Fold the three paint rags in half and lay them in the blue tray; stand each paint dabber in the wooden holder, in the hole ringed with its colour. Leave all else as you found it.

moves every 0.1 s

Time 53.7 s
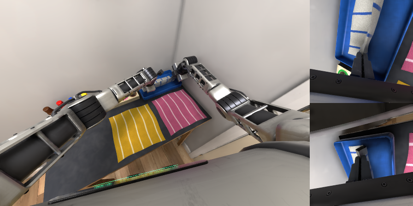C555 R534627395477586546538552423002e571578302 L489627373487586550539551423002e453566289 E488555

R503508493498500499500 L504508492
R504508492 L503508493499500500500
R504508492498500500500 L503507493498500500500
R505508492 L504507492498499500500
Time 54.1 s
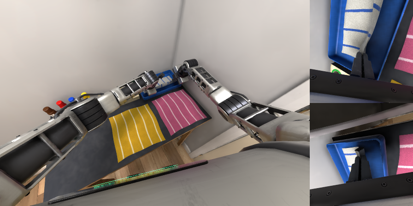C555 R535631391478587544538549422002e572579300 L490631369487587548539549422002e454567288 E488555

R504507493498500499500 L504507492498499499500
R504506493 L504507493498500499500
R503505495499500499500 L503505495498500500500
R502503496 L502503496
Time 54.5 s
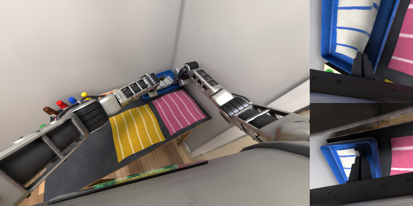C555 R537633389479588543539548421002e574580298 L492633367487588546539547421002e455569287 E488555

hold
hold
hold
R500500501500500500512 L500500500500500500512
hold
